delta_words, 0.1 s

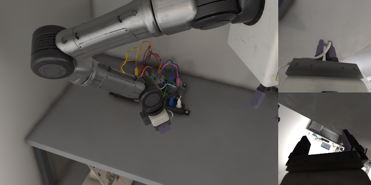R 398 844 863, -48 71 -52, 85 53 -7, 94. L 72 910 856, 30 95 10, 32 0 -95, 11. Base. Camera 1827, 0 66 75, 100 0 0

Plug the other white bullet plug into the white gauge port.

R right 0 L up 49 away 11 tipaway 1 ccw 10 tipright 1 close 11 B500500500
